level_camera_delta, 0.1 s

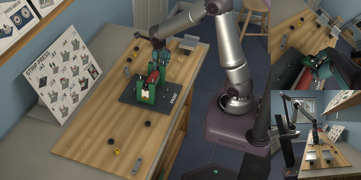R 100 1104 1434, -9 97 -22, 35 24 91, 26, tips 15 28 124, 21 70 126, 4 69 126, -13 63 122, -27 65 109. Base. Camera 1237, 0 66 75, 100 0 0

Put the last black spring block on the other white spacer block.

R499504501486499506501t499498501i500498499m500498500r500498499 B500500500
